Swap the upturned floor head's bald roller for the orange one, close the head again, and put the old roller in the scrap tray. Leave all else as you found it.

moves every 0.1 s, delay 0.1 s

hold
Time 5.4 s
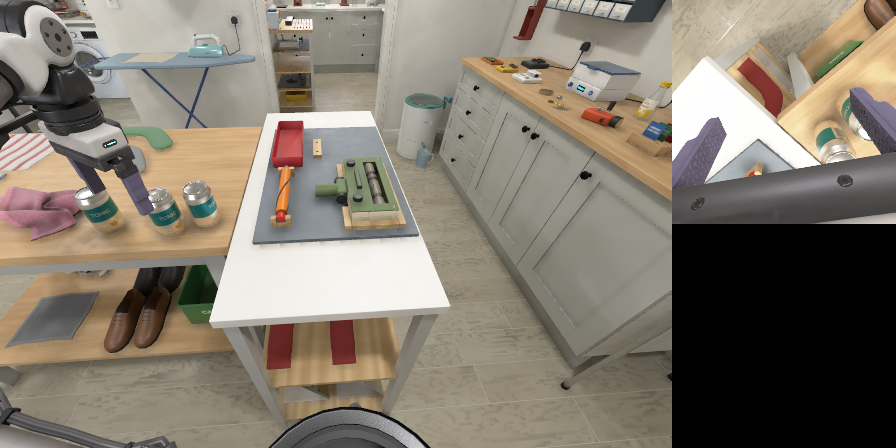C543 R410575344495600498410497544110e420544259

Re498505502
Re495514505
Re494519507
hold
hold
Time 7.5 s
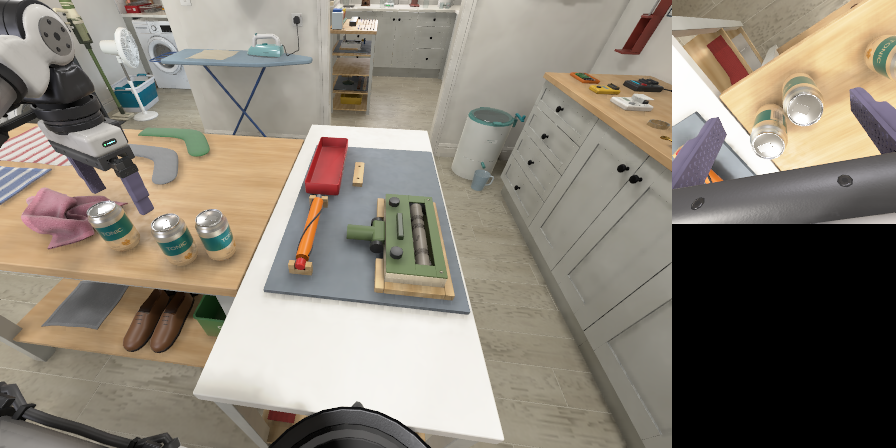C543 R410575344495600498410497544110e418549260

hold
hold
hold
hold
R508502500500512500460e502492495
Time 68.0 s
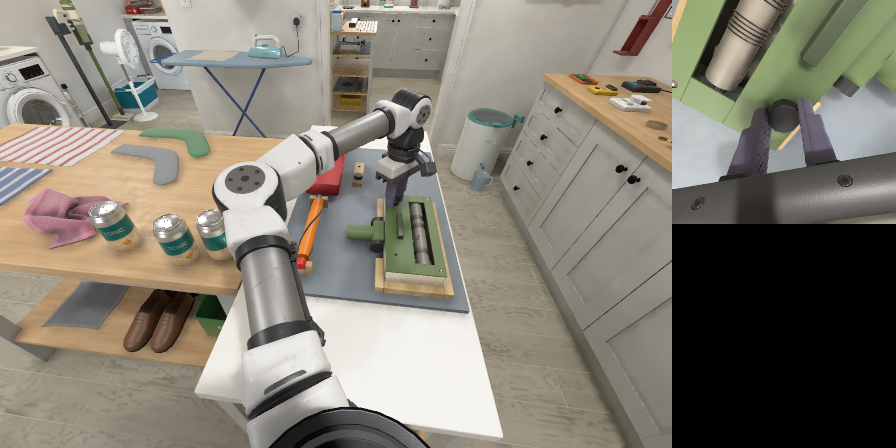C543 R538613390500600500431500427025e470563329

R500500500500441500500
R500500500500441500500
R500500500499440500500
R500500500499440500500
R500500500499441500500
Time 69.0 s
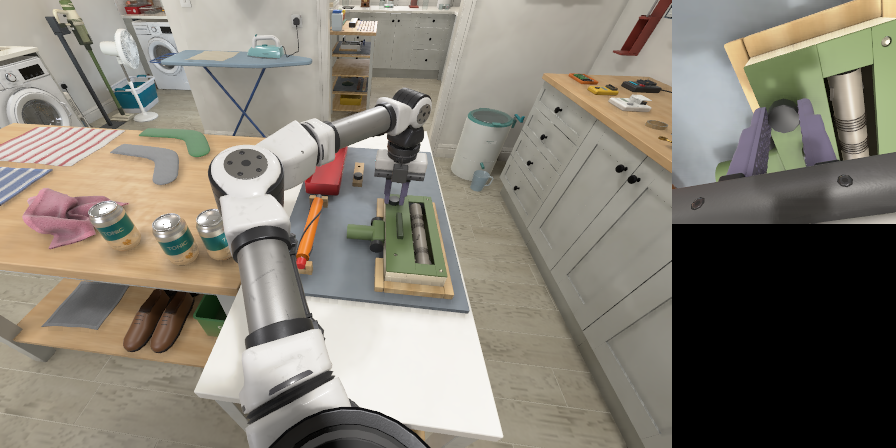C543 R538612389500600500600500492025e471556328

R500500500500440500500e502494499
R500500500500440500500
R500500500499441500500
R500500500499441500500
R500500500500440500500
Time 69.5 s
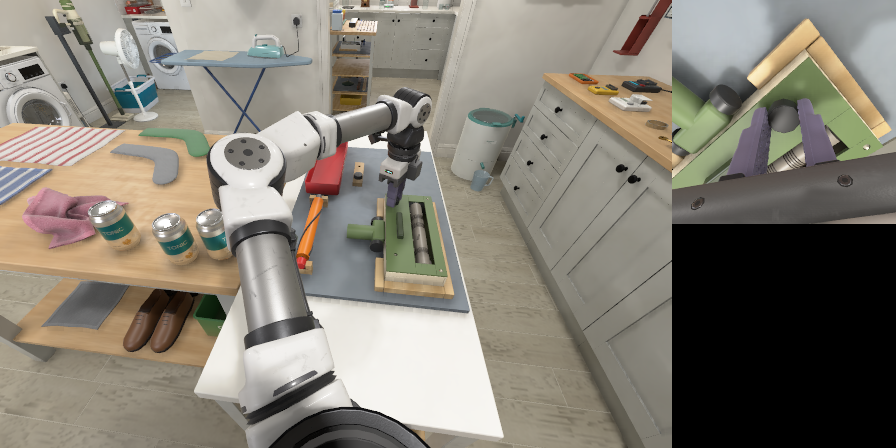C543 R538612389500600500551500586025e472551327

R500500500499440501500
R500500500499446500510
R500500500500473500507
R500500500500505500500
R500500500500533500500
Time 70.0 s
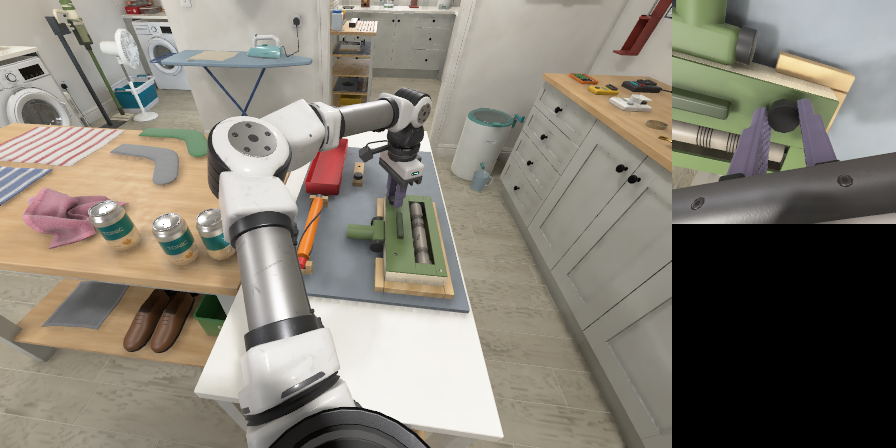C543 R538612390500600500462500593028e473546325

R500500500500551500500
R500500500500558500500
R500500500500559500500
R500500500500560500500
R500500500500560500500
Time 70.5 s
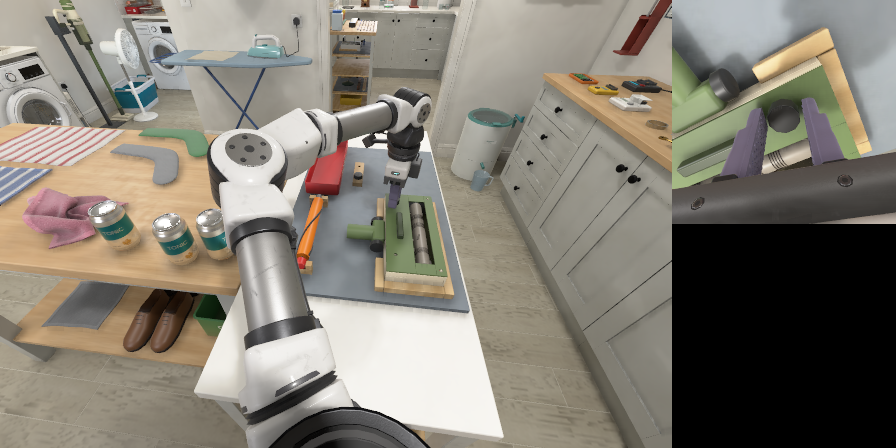C543 R538612389500600500547500588032e472551327

R500500501501559500500
R500500500501559500500
R500500500500559500500
R500500500500559500500
R500500500500560500500
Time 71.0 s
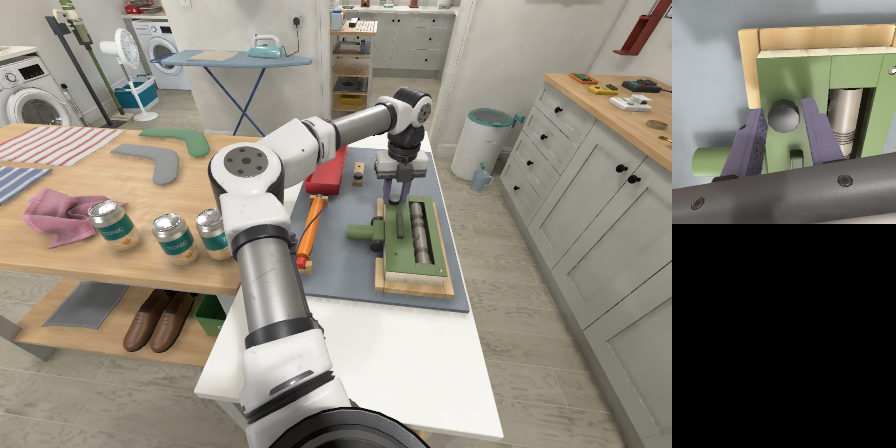C543 R538612390500600500600500496032e471556328

R500500500500560500500
R500500500500559500500
R500500500500559499500
R500500500500560499500
R499501500500560500500
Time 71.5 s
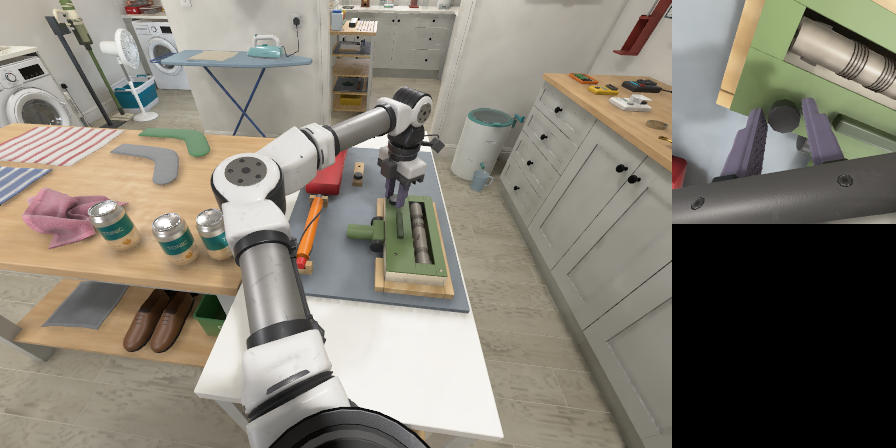C543 R538612390500600500539500408032e470560329

R500500500500559500500
R501500500501559500500
R500500500501559500500
R500500500500559500500
R500500500500560500500
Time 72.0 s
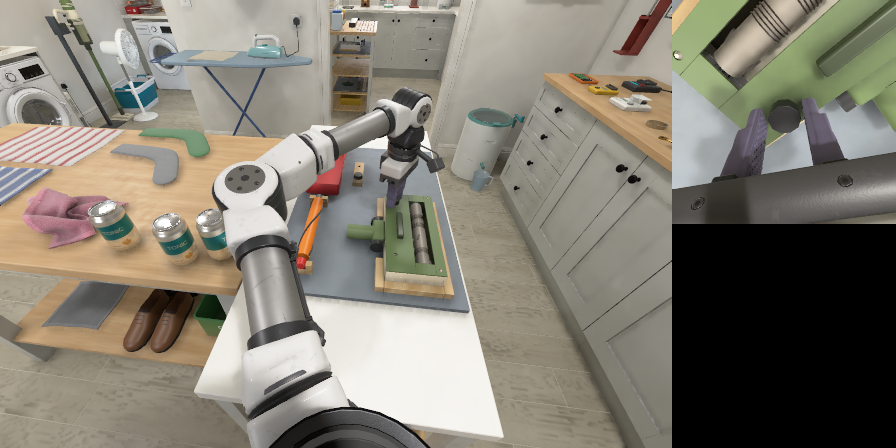C543 R538612390500600500434500425032e470563329

R500500500500560500500
R500500500500559500500
R500500500500554500468
R500500500500527500500
R500500500500495500500
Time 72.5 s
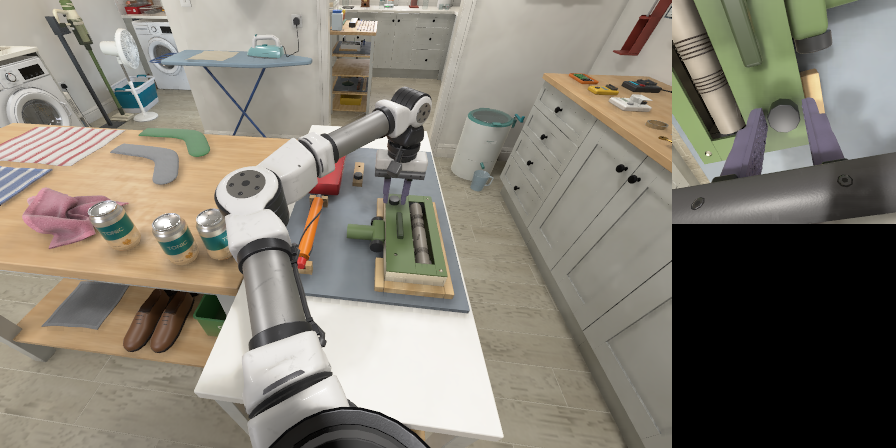C543 R538612390500600500403500523032e470566330

R500500500500467500500
R500500500500450500500
R500500500500442500500
R500500500500441500500
R500500500499441500500
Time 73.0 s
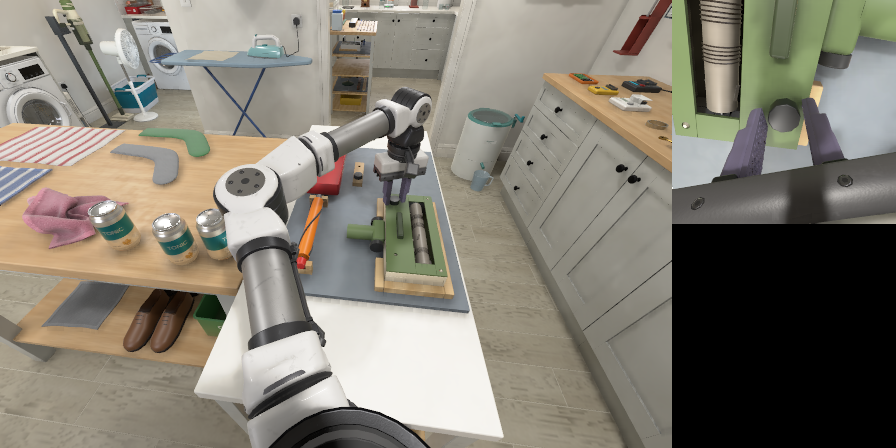C543 R538612390500600500407500464031e470564330

R500500500499441500500
R500500500500440500500
R500500500500440501500e501497500
R500500500499441500500
R500500500500441500500
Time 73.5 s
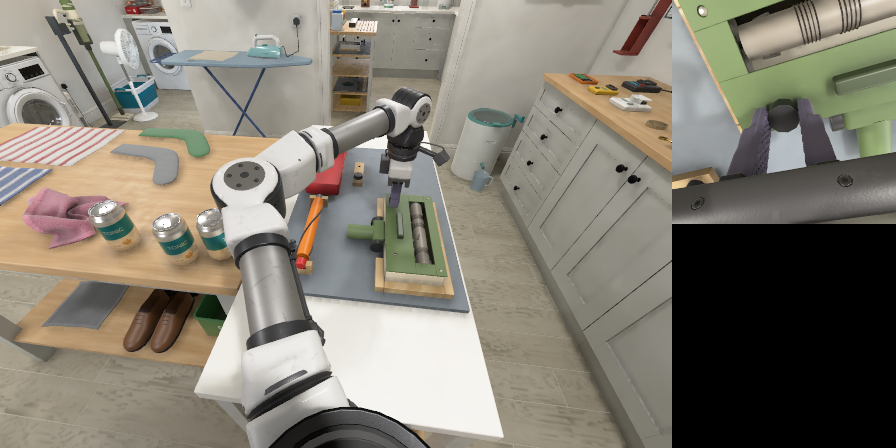C543 R538612390500600500492500400025e470562329

R500500500500440500500
R500500500499440500500
R500500500499441500500
R500500500499441500500
R500500500500440500500
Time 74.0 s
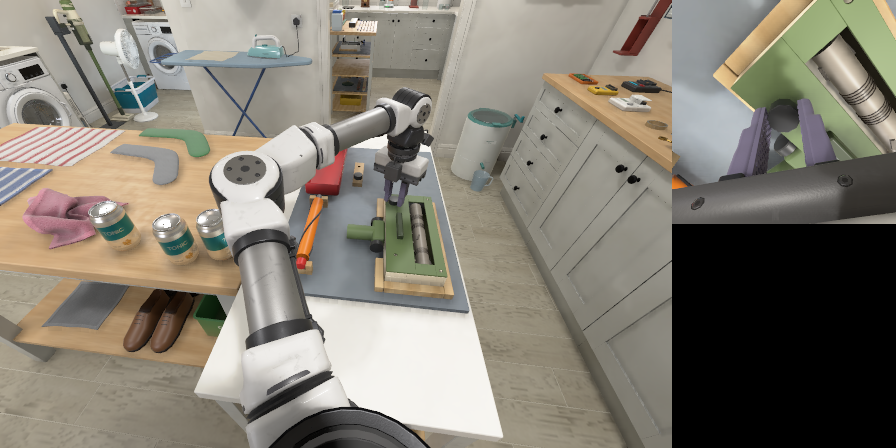C543 R538612389500600500586500449025e470558329

R500500501500440500500
R500500501500440500500
R500500501500441500500
R500500500500441500500
R500500500500440500500
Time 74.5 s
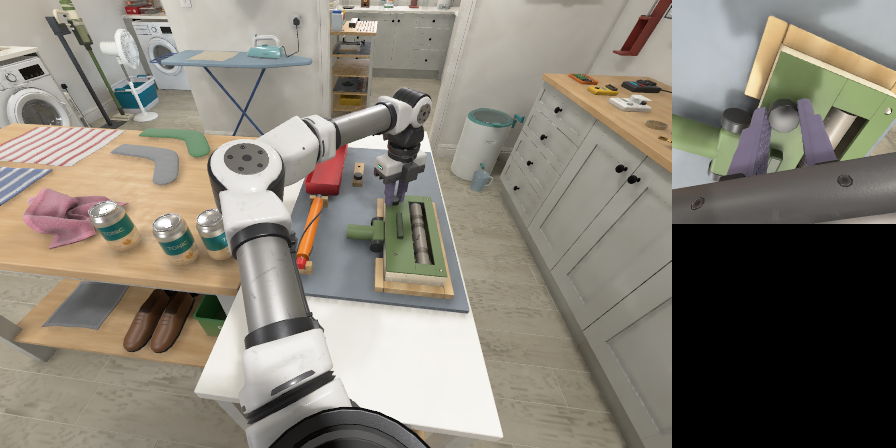C543 R538612389500600500583500556025e471553327

R500500500499440500500
R500500500499441500500
R500500500500441501500
R500500500500445501500e503492498
R500500500500466500500
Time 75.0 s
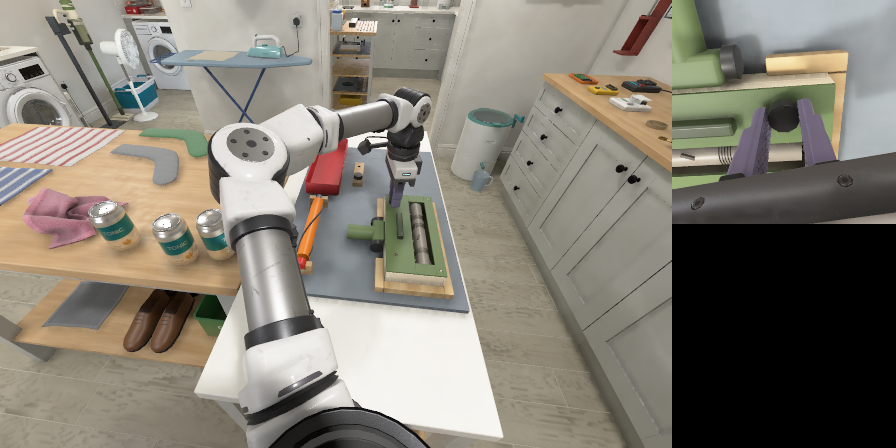C543 R538612390500600500486500599025e473547326

R500500500500488499500
R500500500500498500500
hold
R500500500500500500511
hold
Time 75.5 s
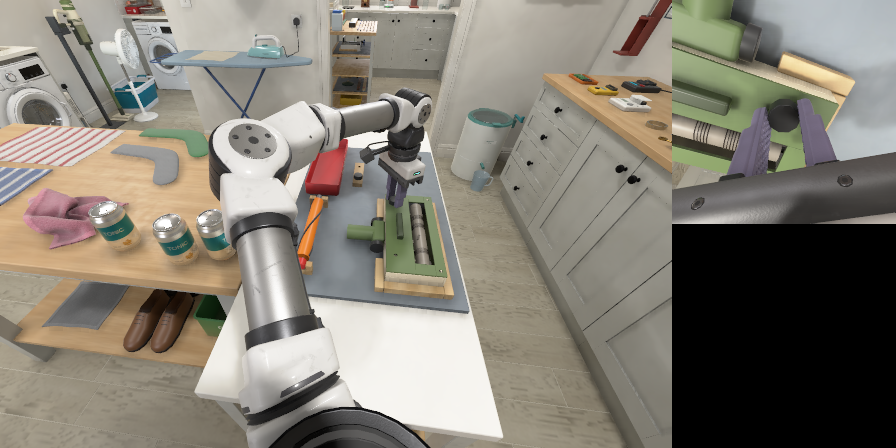C543 R538612389500600500456500590025e473547326

hold
hold
R500500500500502500504
R500500500500513500500
R500499500501526500500
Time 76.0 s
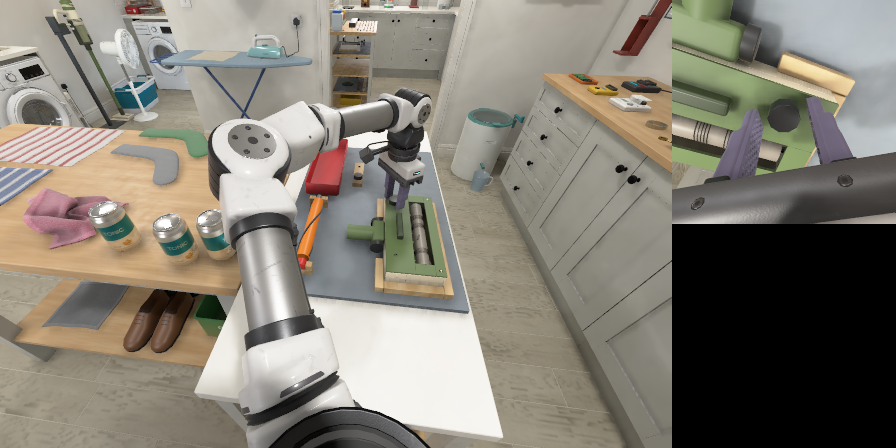C543 R538612389500600500457500591040e473547326

R500499501505539499500
R500498501509547499500
R500497501514550500500
R500496501518551501500
R500496501521551503500
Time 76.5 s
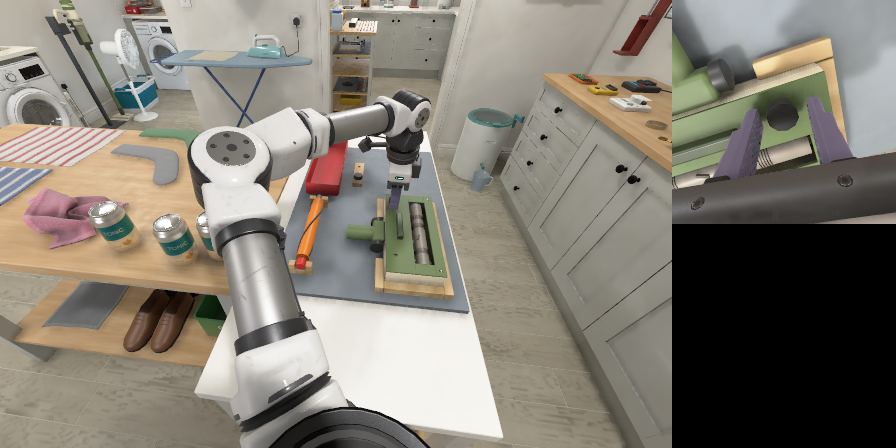C543 R538611390504599512529487595040e467548324

R500496501522550505500
R500498501524548509500
R501500501525547512493
R501502501525546516500
R500504501523543518500
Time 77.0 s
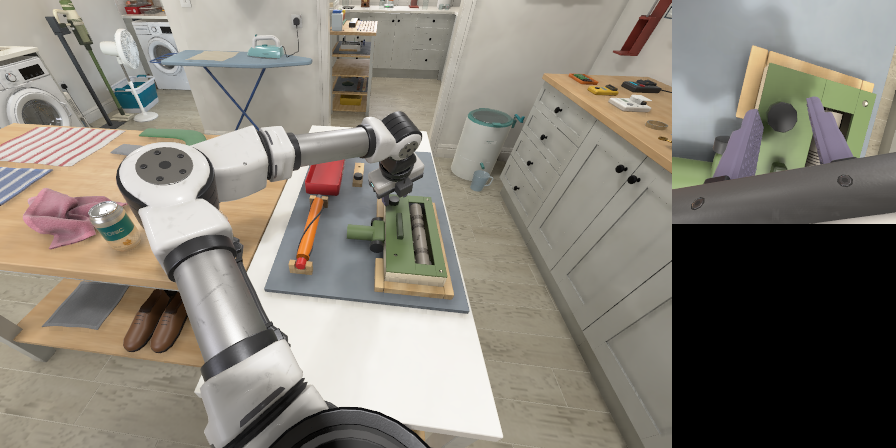C543 R538610390518588543593470522040e452549315

R500505501518535518500e486515495
R500505500513527515500e490516498
R500503500507515509500e496507499
R500500500502505503467
R500500500500500500500
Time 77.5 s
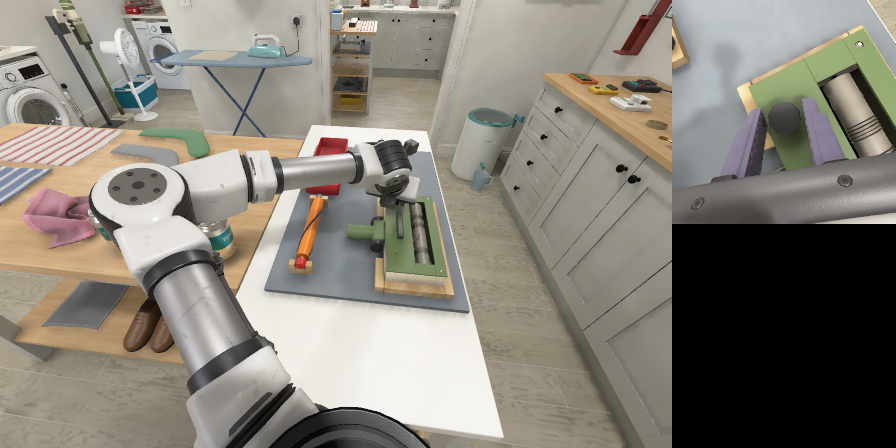C543 R539611390524579556592500461033e446554312

hold
hold
R500499500
R500496500
R500493500
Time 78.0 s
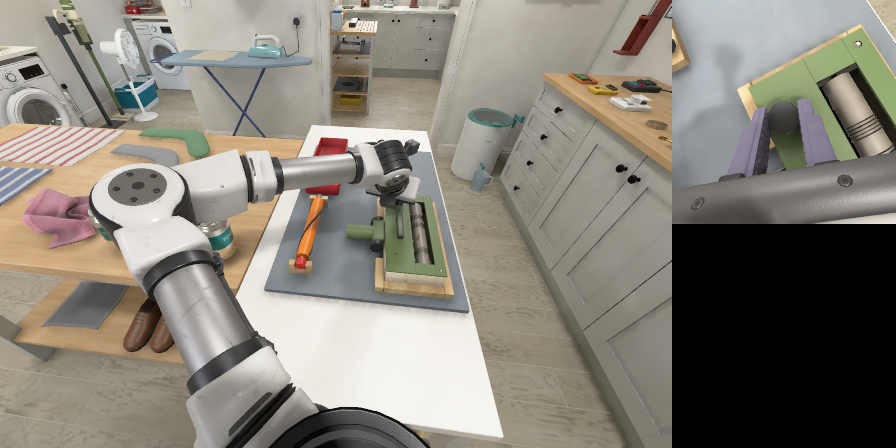C543 R539611391524579556592500461025e446554312

hold
hold
hold
R499492503
R497485508500499500500
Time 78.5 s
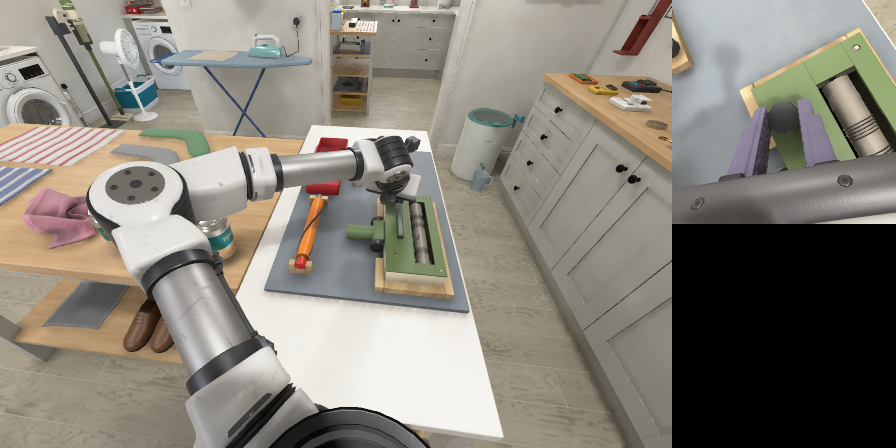C543 R539609391524579556592500461025e446553312

R492487523500497500500
R488494538500495500500
R486499546500495500500
R484500548500494500500
R484499548500494500500
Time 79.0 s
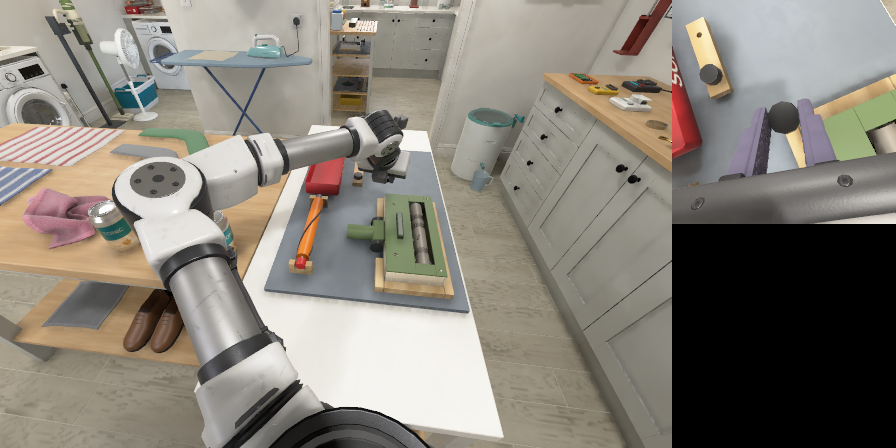C543 R533605408520579557594500467025e450554316

R484500548500494500500
R484501548501494500500
R484500548501494500500
R484502547501494500500
R486507543501494500500
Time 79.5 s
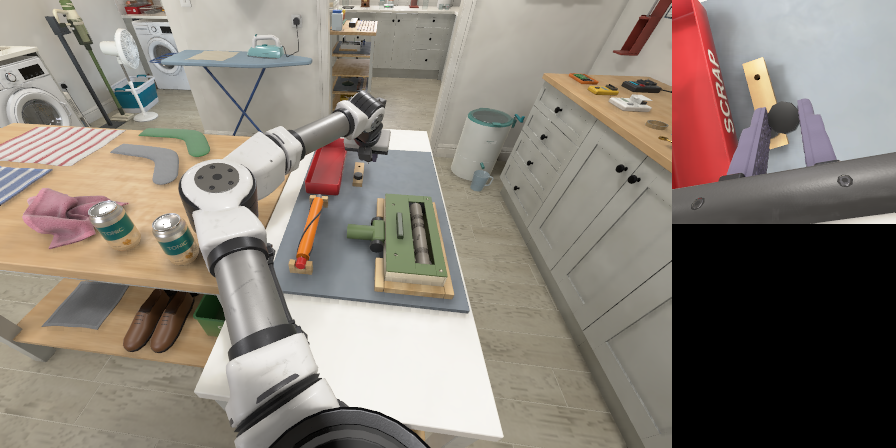C543 R525605434514580559598499478025e462560325

R489516533501494500500
R492522521501495501500
R496522510501496501500
R499518504501497500500
R499512501500498500500
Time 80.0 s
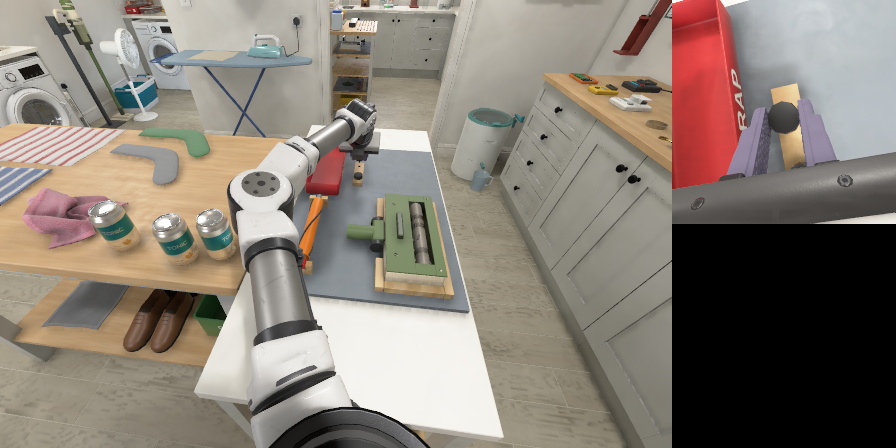C543 R520614447508579561599500487025e473567331

hold
hold
hold
hold
R502503505
R504507510
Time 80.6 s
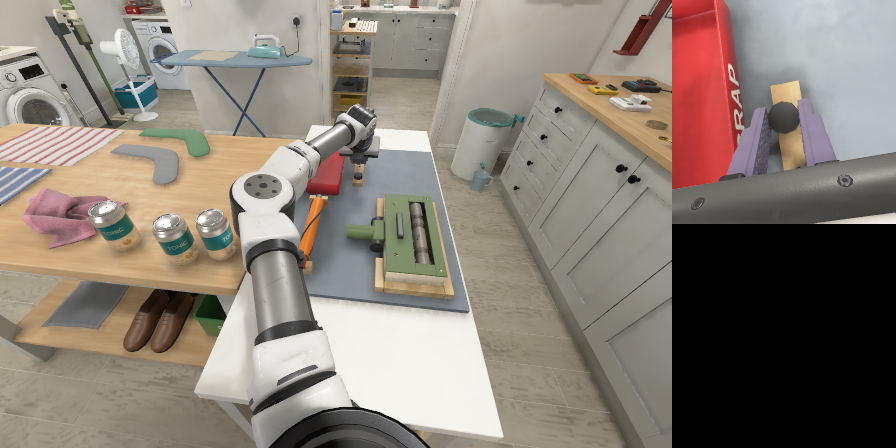C543 R520617447507579561599500488025e473568331

R504509509
R501508505
R499507502501500499500
R500508501
R500505500
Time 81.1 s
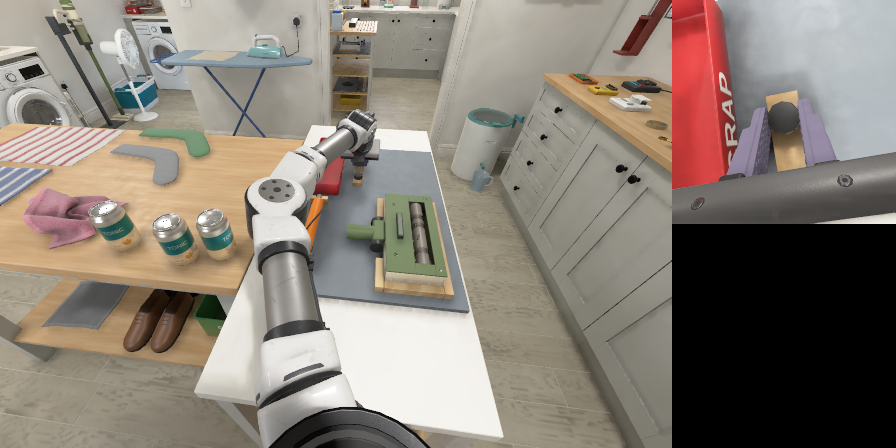C543 R521621451508579561599499488025e477571333

hold
hold
hold
R500501500499500500511
hold
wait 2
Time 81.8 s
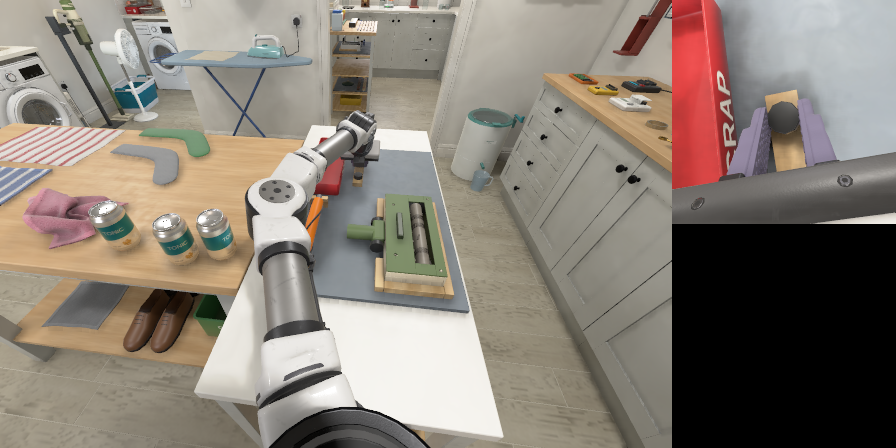C543 R521621451508579561599499488025e477572333

hold
hold
R500498500
R500490500
R500479499
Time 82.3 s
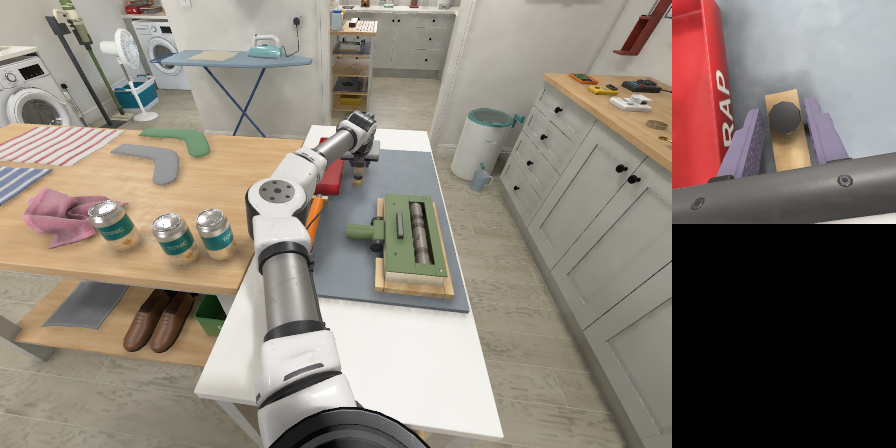C543 R521621451508579561599499488036e477572333

R501468494
R503462488
R506467475499500501500
R510475462498500501500
R512485453498500500500
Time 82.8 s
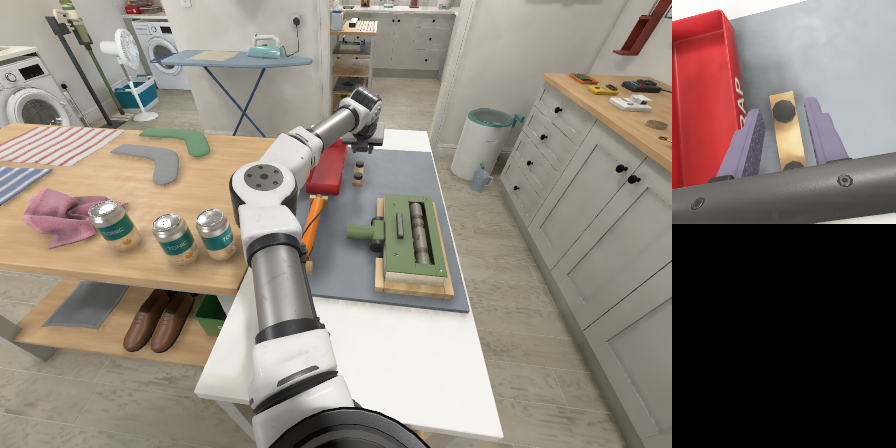C543 R523606445508579560599500488036e473562330

R513494449498500500500
R513498447498500500500
R513499446498500500500
R513499446497501500500e481489485
R514499446e483497488
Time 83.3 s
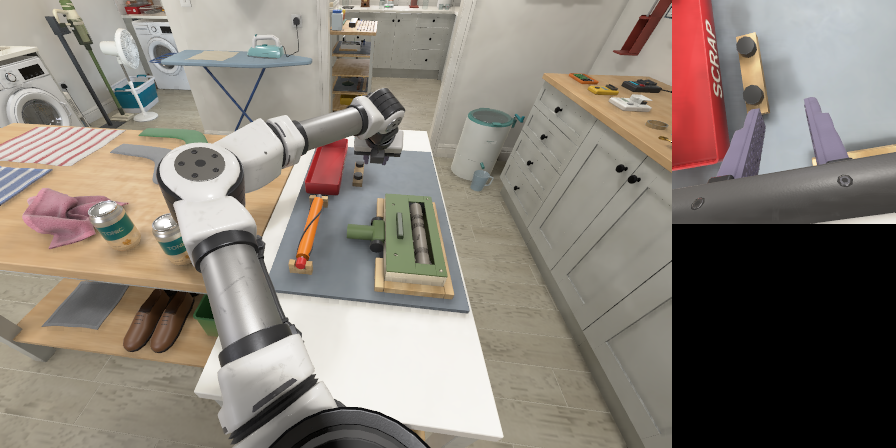C543 R529601417507581559599500488036e458551320

R514499446498500500500e485498489
R514499446497500501500e487506493
R513497447e489505494
R512498451498500500500
R510499460498500500500
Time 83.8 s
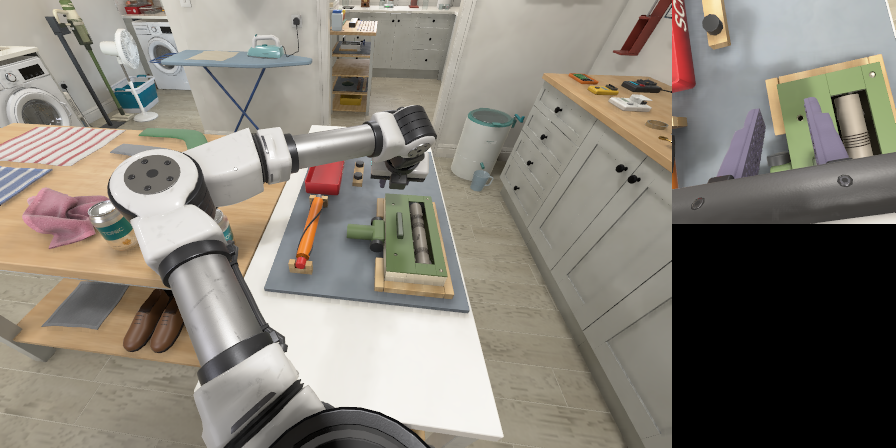C543 R536599388507583556599500487036e450551315

R508500472
R504500486
R502500496
hold
hold
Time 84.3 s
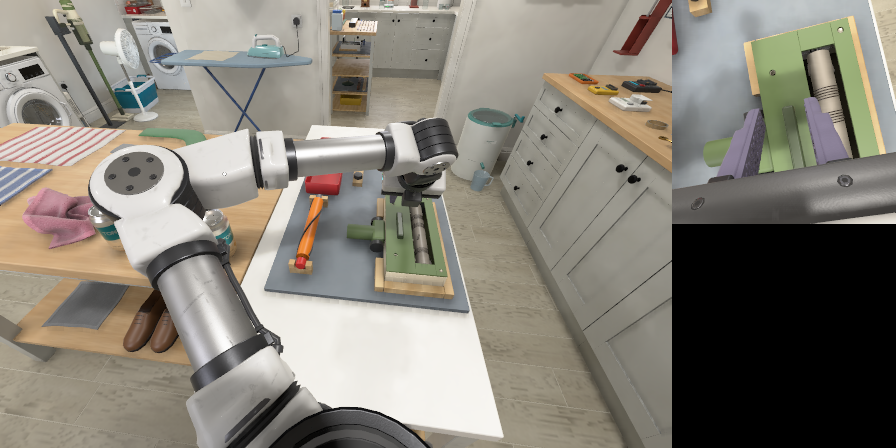C543 R539599375507584555599500487036e449548313

R500509495
R499518491
R499524492
R499525494499501500500
R500520496
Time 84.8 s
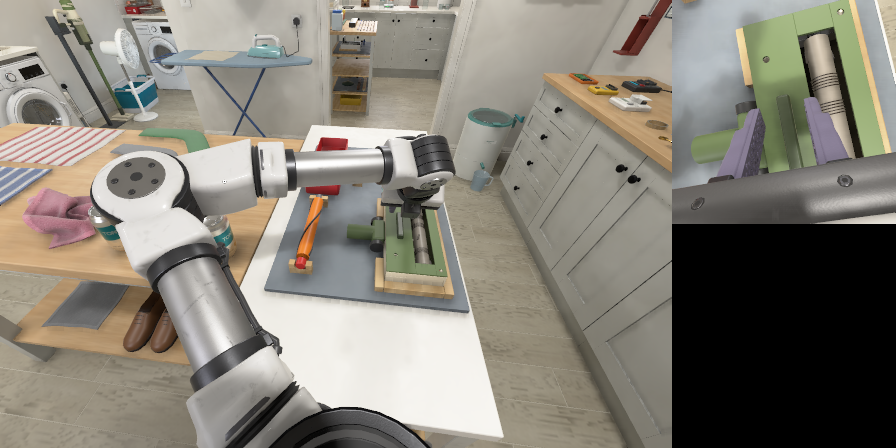C543 R539605372507584554599500487036e448551313

R500513499
R500505500
hold
R500500500
hold
R500500500500500500464
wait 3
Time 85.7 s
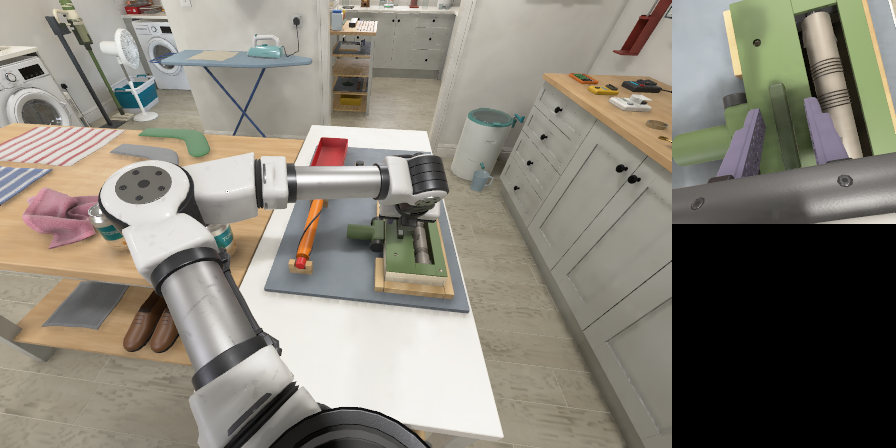C543 R539612371508584554599500486036e448554314

hold
hold
hold
hold
R500499500
R500492500
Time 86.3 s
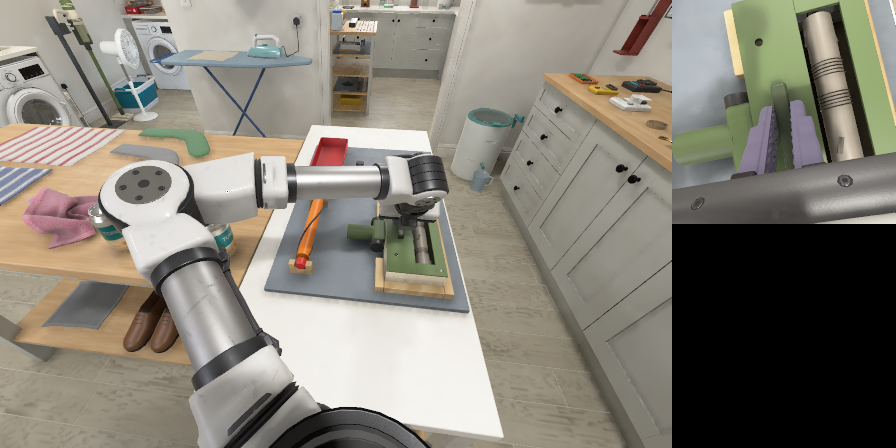C543 R539612371508584554599500486013e448554314

R501484503
R502483518
R504486534
R506493546
R507497552
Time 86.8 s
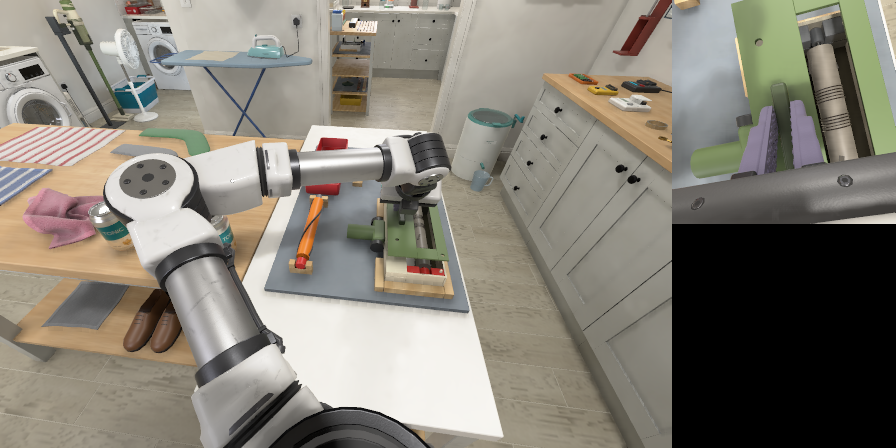C543 R540605379508584553599500486013e450552315

R507499554
R507500554
R507500555
R507499555
R507499554
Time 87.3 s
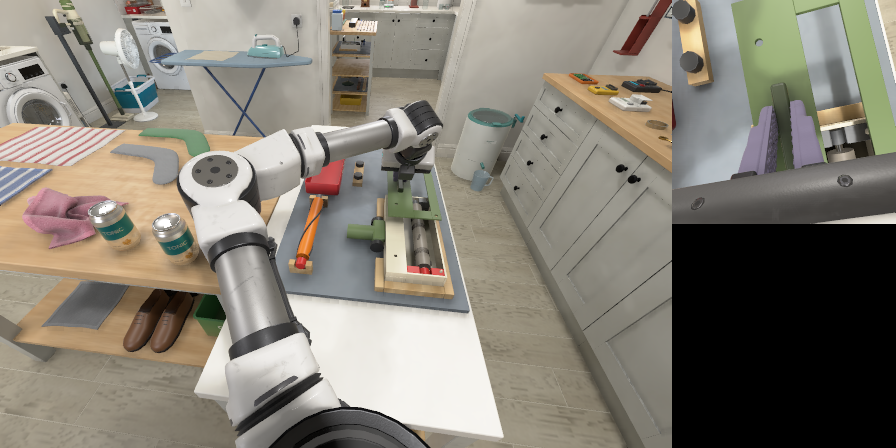C543 R544605408507585553599500486013e465557326

R507500554501500499500
R507502554
R506506551
R505514539
R503523525
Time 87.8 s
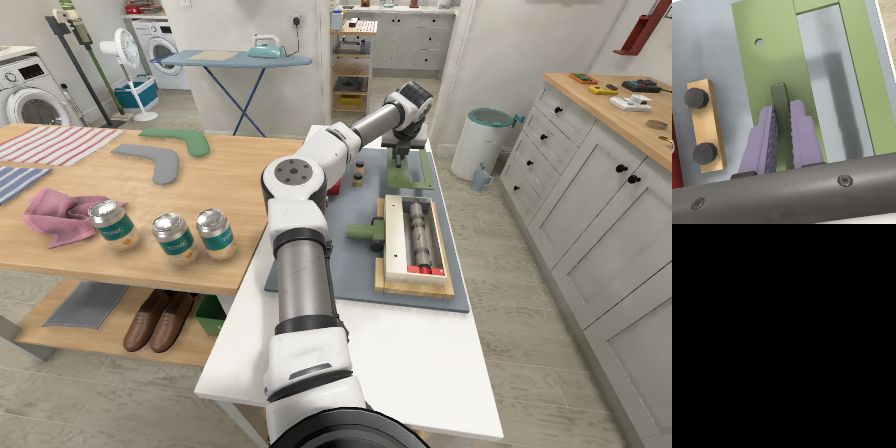C543 R548606437508585553599499486013e488564334

R501524513
R501521506
R501513502
hold
hold
